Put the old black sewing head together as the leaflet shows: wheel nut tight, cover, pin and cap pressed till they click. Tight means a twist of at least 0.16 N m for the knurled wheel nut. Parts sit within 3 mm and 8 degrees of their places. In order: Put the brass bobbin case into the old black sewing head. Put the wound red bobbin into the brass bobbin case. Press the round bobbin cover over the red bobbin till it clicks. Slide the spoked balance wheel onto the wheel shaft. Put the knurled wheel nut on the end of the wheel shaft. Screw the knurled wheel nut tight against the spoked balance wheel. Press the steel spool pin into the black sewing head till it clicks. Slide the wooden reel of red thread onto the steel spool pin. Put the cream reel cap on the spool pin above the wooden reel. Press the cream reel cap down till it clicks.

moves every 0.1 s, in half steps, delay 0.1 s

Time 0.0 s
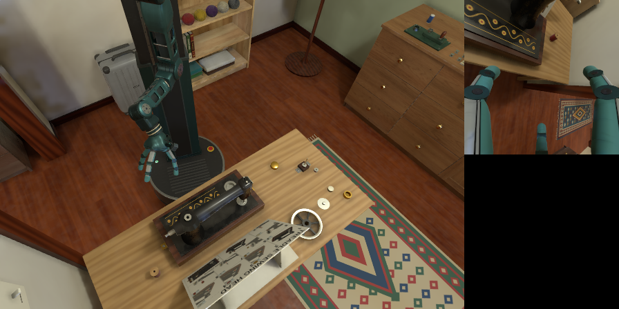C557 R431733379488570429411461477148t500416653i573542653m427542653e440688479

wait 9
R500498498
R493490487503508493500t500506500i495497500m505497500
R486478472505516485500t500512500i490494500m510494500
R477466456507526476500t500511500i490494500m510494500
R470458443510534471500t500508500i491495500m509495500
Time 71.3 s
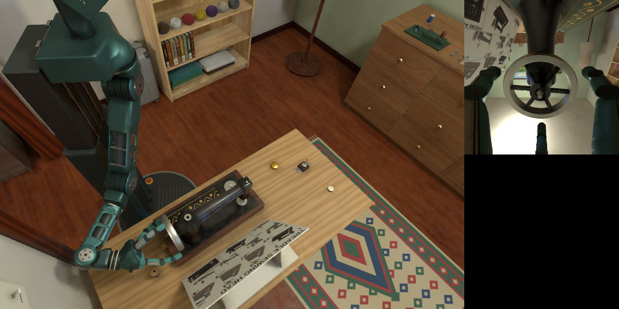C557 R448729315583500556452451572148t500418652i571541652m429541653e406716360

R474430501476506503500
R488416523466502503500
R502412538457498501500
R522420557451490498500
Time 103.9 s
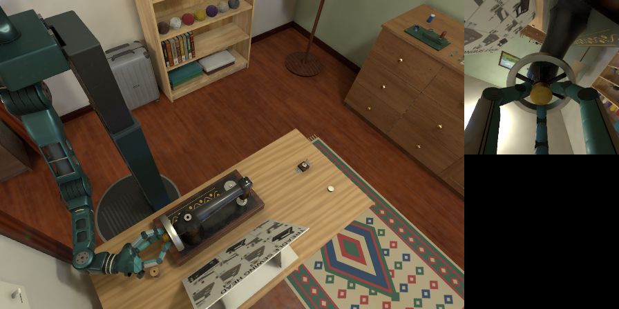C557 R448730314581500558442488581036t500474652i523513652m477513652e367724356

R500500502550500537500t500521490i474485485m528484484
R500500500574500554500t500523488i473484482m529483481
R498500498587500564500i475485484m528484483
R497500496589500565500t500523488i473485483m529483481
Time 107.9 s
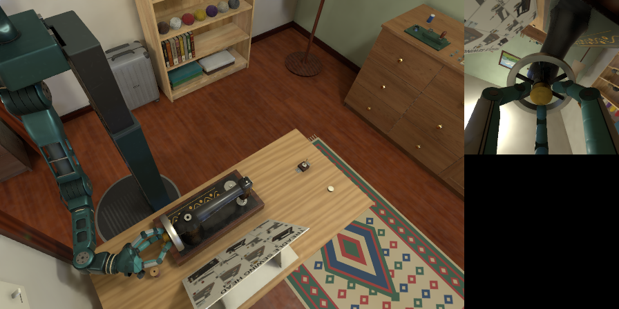C557 R448730315582500558442491581040t500473652i525514652m475514652e366724357

R500500500507500507500t500501500i497498501m503498501
R500500500517500513500t500503499i498499500m502499500
R500500502536500525500t500513494i486492493m515492493
R500500502562500544500t500519491i479488487m522487487
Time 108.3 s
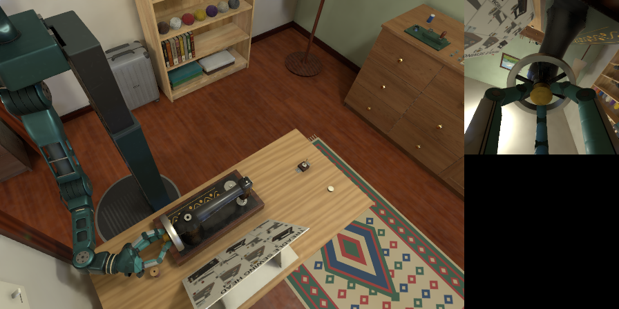C557 R448730315582500558443480580035t500474652i522513652m477513653e367724356

R500500500581498559500i481489489m520488489
R498500498589500563500t500520491i479488488m523487487
R495500497589500565500t500524488i474485483m528483481
R497500496589500565500t500525487i472484482m530482480
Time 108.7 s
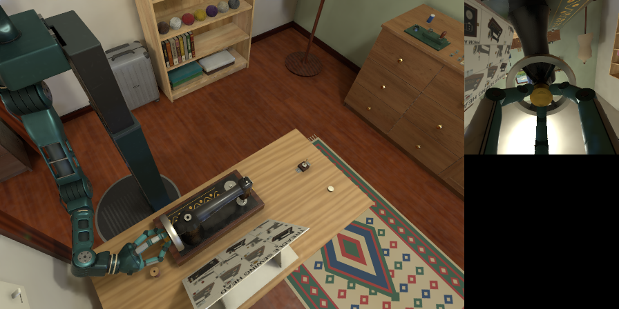C557 R449730315582499558463422551030t500477651i519511650m479512651e370719350

R497500496589500565500
R497500496589500565500t500524488i473484483m529483481
R497500496581498557500t500523488
R497500495560498543500i474485484
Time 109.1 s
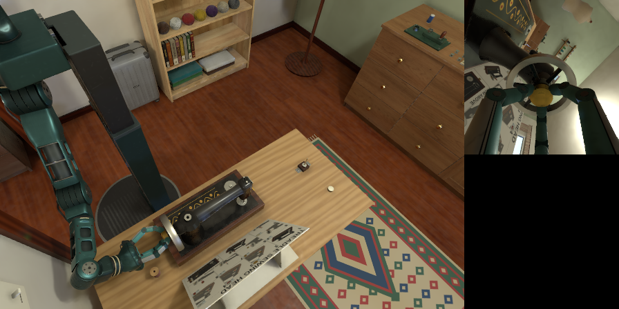C557 R449730315582500558506401491029t500478651i519511650m479512651e376708339

R497500495543500530500t500522489m528484482
R495500497536500525500
R497502495536500525500i474485484
R497502495529500521500i475486485m527484483
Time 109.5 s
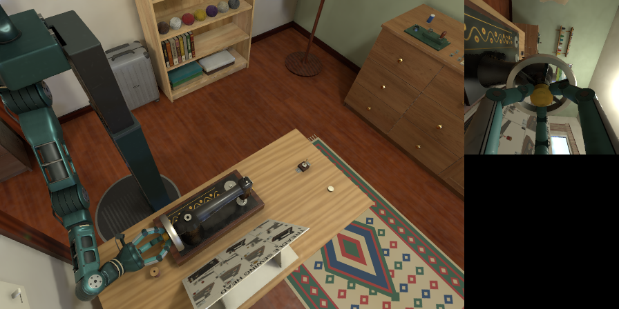C557 R449730315581500558528412461030t500477651i520511650m479512651e381697332

R495502497517500511500
Rt500521490
hold
hold
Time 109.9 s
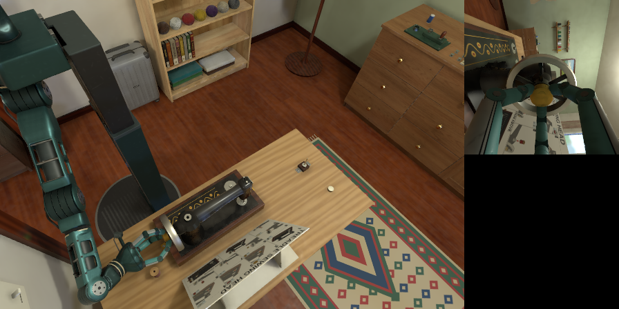C557 R449730315581500558534419452030t500477651i520511651m479512651e382690328

Rt500513494i484491492m517490491
R497502496496502499500t500502499i497498499m503498499
R497502496486502491500t500499500i501500500m499500500
R497502496474500481500t500499500i501500500m499501500
R498502498456500466500t500499500i501500500m499501500
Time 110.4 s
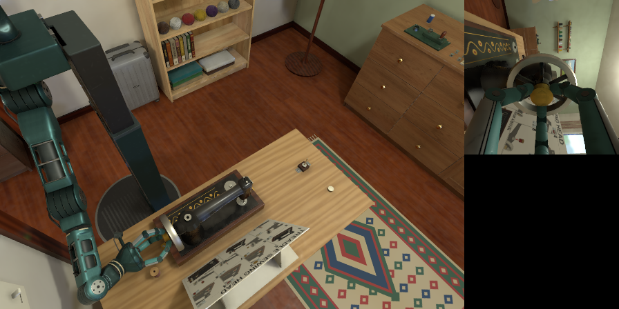C557 R448730315581501558531415458034t500475652i522513651m477513652e380698332

R498500498439500453500t500498499i501500499m499501499
R498500500425500444500t500497499i501501499m497502499
R500498500418500439500i501501499m498501500
R500500502413500436500
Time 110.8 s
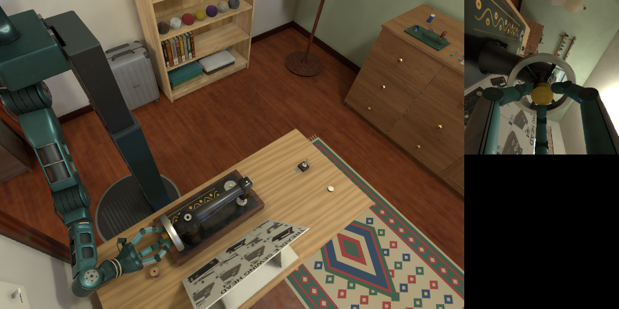C557 R448730315581500558499400502039t500472651i524514651m475514651e374712343

R500500502413502436500t500499501
R498500500411502435500t500498501i502501501m499501501
R498500500411500435500t500498501i502501501
R500500500413500436500t500498501i502501502m498501501
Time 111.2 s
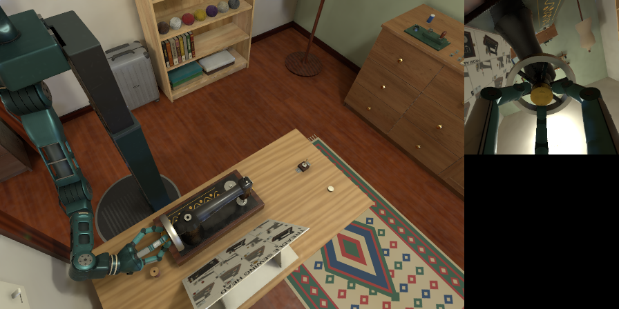C557 R448730315581500558458431559043t500470652i525515651m474515652e368722353

R500502500416502438500i502501501
R500502500430502449500
R500502498462502473500t500499500
hold
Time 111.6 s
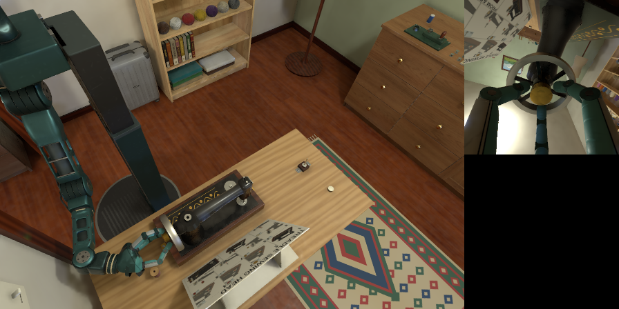C557 R448730315581500558442490581047t500469652i527516652m473516653e367724357

hold
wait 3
R500500502
R499500504
hold
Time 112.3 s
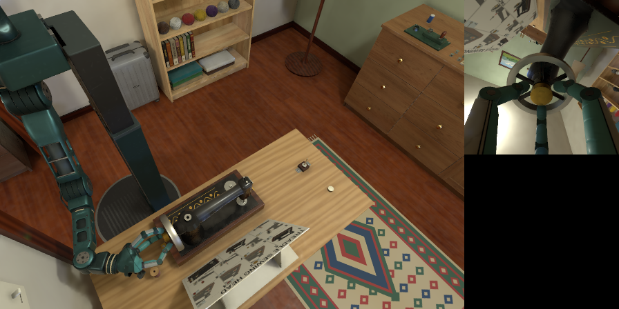C557 R448730315582500558442492581047t500468652i528516652m473516653e366724357

R500500500
hold
Rt500502500i498499500m502499500
Rt500505500i496498500m505497500
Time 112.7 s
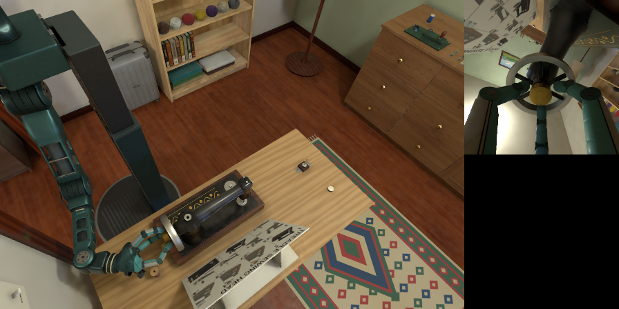C557 R448730315582500558442492581047t500468652i528516652m473516653e366724357

R500500500502500502500i496498500
Rt500505500i496498500m505497500
R500500500503500504500t500503499i496498499m504498498
R500500500512500510500t500513494i483490492m517490491
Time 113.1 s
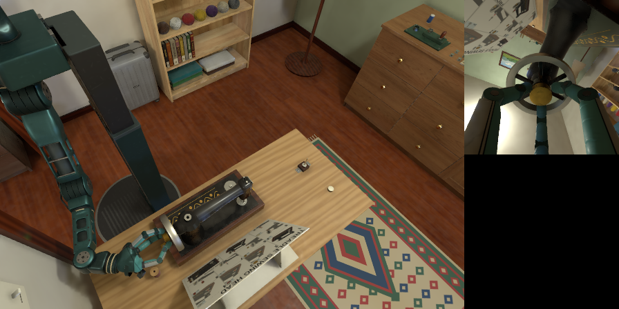C557 R448730315582500558442490581036t500474652i523513652m477513653e366724357

R500500500524500518500t500517493i479488489m522487488
R498500500550500535500t500514494i485491492m518489491
R498500498574500552500t500516493i482490490m521488489
R498500498586500562500t500519492i479488488m524486487
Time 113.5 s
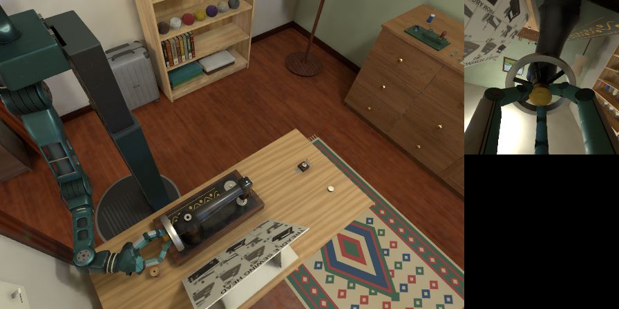C557 R448730315581499558447460574031t500475651i519511651m479512651e367723355

R498500498587500566500t500521490i476486486m527484484
R498502498589500565500t500523488i474485483m529483481
R497502496589498565500t500525487i472484481m531482479
R497502496589498565500t500524488i473484482m530482480
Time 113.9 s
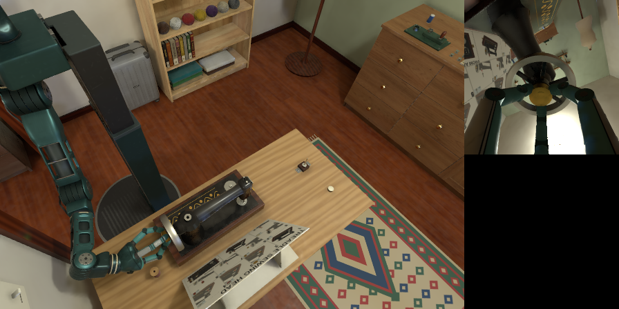C557 R449730315582499557478407530030t500476651i519511651m480512651e372716346

R497504496587498564500m530482480
R496504499572498553500t500523488i474485482m529482481
R496504499553498540500
R496504499543498532500
